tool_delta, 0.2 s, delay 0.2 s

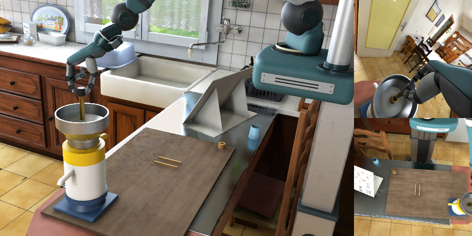R -250 352 996, -2 100 -10, -100 -2 -2, 10, tips 16 29 124, 15 64 125, 6 44 63. Camera 750, 2 39 92, 100 -6 0

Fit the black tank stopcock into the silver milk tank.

R499500510500500500490t500512497i502488496m500500500
